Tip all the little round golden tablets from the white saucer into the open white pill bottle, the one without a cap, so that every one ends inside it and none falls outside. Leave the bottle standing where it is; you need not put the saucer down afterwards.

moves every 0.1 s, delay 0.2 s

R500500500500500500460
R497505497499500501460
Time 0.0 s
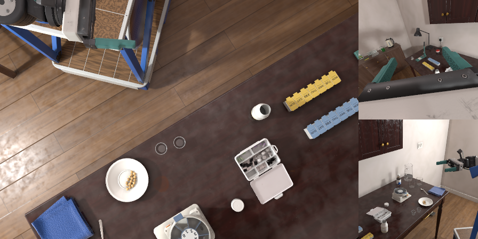C584 R478649316600507495495501400110

R492514492498500502460
R486525486496499503500
R480534481494499504460
R477540478493499505460
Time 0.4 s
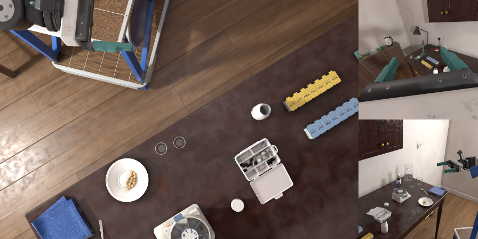C584 R474655312599509496496497400071

R477541478493499506460
R478542477492499506486
R478541477492499506500
R478542477492499507500
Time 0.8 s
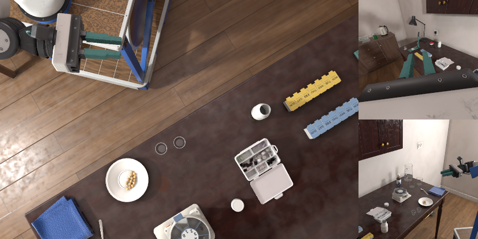C584 R464672303599517496498485401018

R478542478492499507500
R478542477492499507500
R478541476491499507500
R479541476491499507500
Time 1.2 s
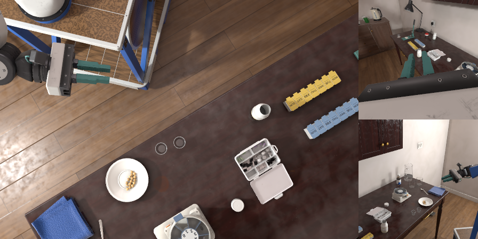C584 R454691292597526495502473404018

R480542477491499507500
R480543476491499507500
R480543476490499508500
R481543476489499509500
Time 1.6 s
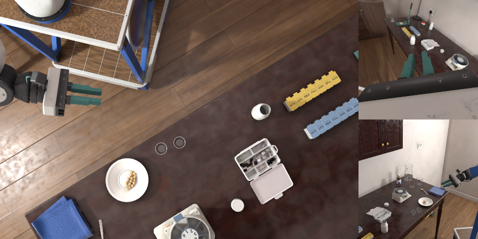C584 R445710282594534492507460408018

R482542475489499509500
R482543475489499509500
R483543475488499509500
R485543474487499510500
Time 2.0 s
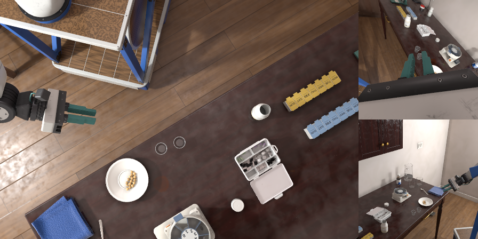C584 R437729271589544487515447416018

R485545473486499511500
R487545473484498512500
R490544473483498513500
R494543473482498514500
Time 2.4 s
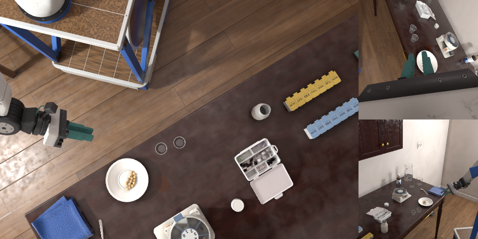C584 R431748259582554479526433430018

R498541473481498515500
R502535477481498515500
R505525482484499513500
R506516487487499510500
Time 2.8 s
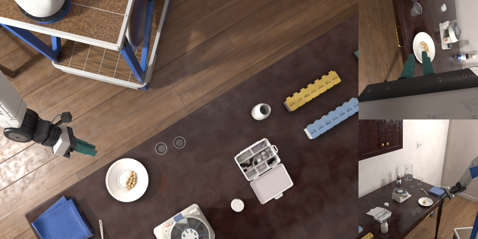C584 R430766248570562465544424452018

R506510492491499507500
R503506496494500504500
R502502498
hold
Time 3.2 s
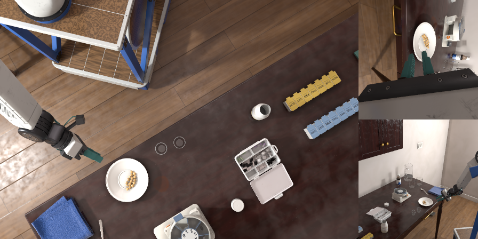C584 R432772244564564457553423464018

hold
R500500500
R501504497
R503510493
R505516488
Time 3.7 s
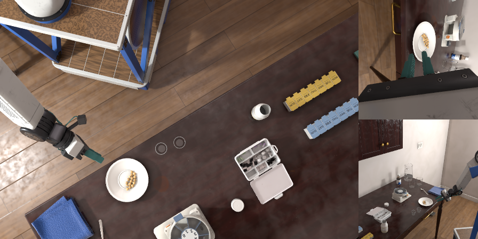C584 R432772243563564456553423464018

R508519485
R510518486
R511515489
R510512491
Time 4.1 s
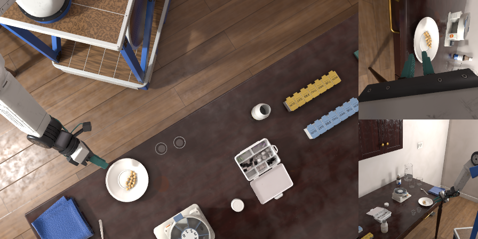C584 R436780237563564457553423464018

R509509492
R507507495
R505504497
R503502498
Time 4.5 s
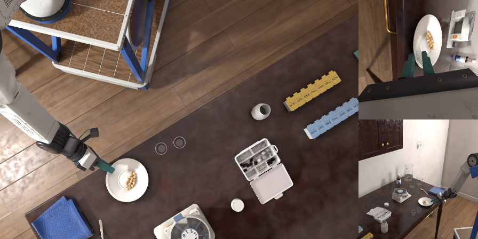C584 R440784234563564456553423464018

hold
hold
R500500501500500500482
hold
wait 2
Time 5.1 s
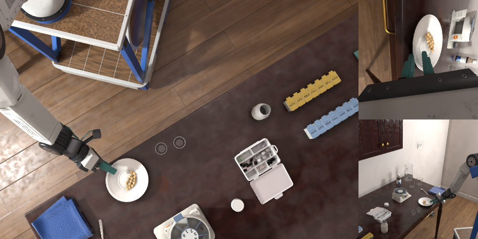C584 R440785233563564456553423464018

hold
hold
hold
hold
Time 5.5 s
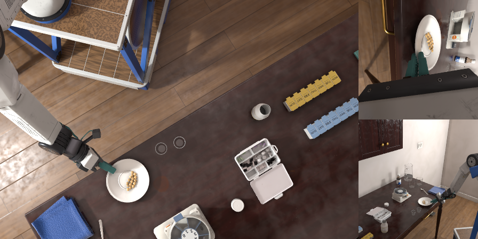C584 R440784233564563456552422465004

R499500501499500498500
R499497501497500495500
R499493501494500492500
R500487502492500489500
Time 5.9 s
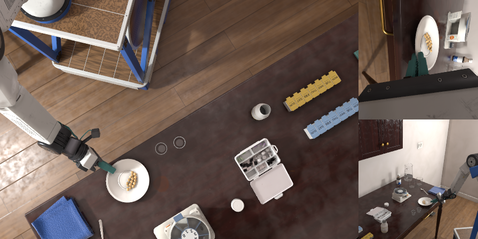C584 R441783233568558454547418467002

R503475502492499489500
R508465502494498491500
R518460504496496495500
R528460506499495498500
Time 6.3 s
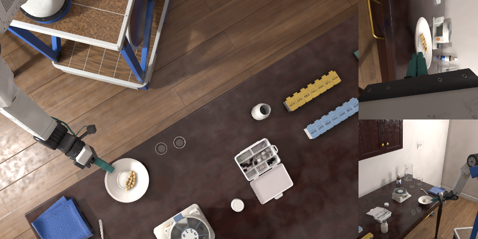C584 R442774234576542450535409477001

R537466508500495499500
R542474510499494499500
R546482511499493499500
R547486511500493499500
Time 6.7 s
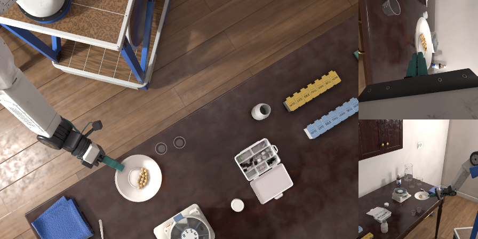C584 R457759238580541456536409480001

R548489511500493499500
R548492512500493499500
R549495511500493500500
R549496511499492500500
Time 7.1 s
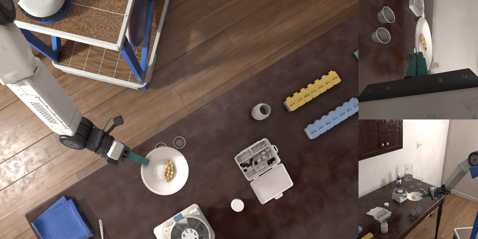C584 R478754243584541465537409484001

R549496511499492499500
R548498511500492499500
R549499511500492499500
R549499511500493499500
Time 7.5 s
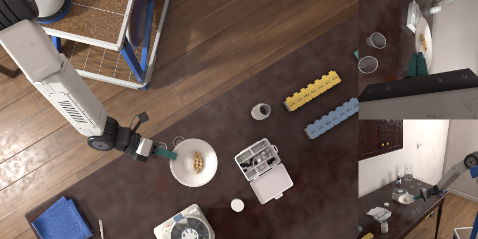C584 R500754248588541475539409489001

R549500511500493499500
R549500511499493499500
R549502511498493499500
R549502511497494498500
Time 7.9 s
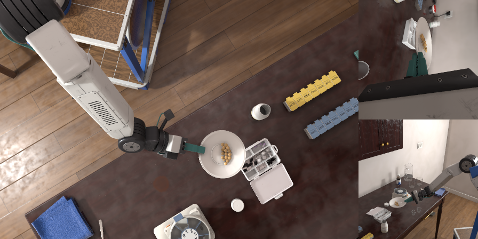C584 R522754252590541485540409493001

R546503510496495497500
R541503510494495497500
R535504508493496496500
R530504507493497496500
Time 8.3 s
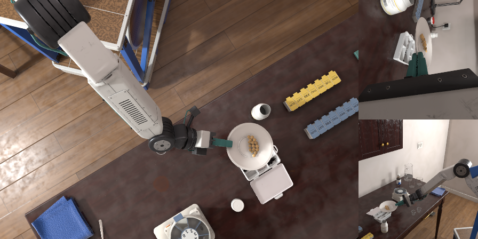C584 R543756257592538490538408502001

R525504506493498496500
R521503505492498495500
R515503503493499496500
R511502502494500496500
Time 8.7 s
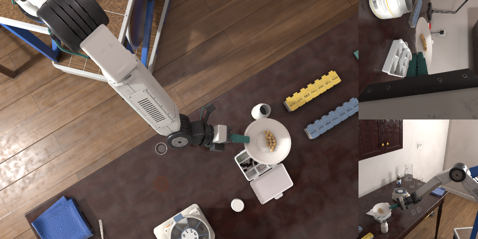C584 R555758260595530490532406516001

R506500502
hold
hold
hold
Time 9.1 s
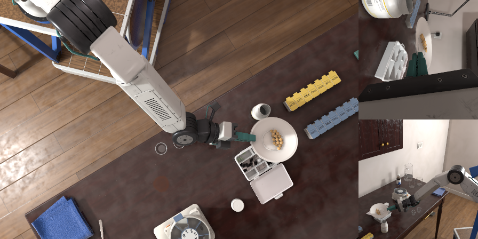C584 R557758261595528489529406519001

hold
R499500503498500499500
R498501507496500498500
R498502510494500498500
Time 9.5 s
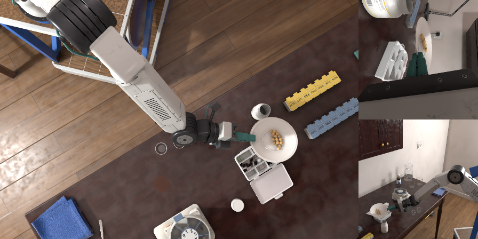C584 R557758261595527488529407520001

R498501509493500498500
R498500507492500498500
R499499505492500498500
R500497505491500497500
